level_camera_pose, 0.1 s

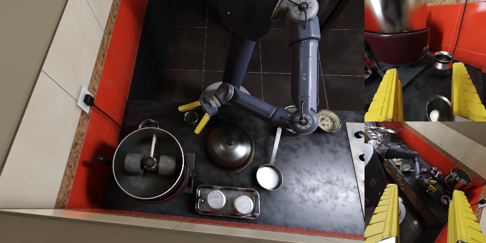R -79 508 834, 47 50 -73, -78 -17 -61, 110. L -46 984 392, -83 23 -51, -54 -12 83, 110. Camera 1157, -6 93 37, 100 7 0
R480627458547550427422483439110 L489746348417523449446488583110

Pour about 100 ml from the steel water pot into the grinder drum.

R480627459547549427422483439110 L477747354428524435432492573110
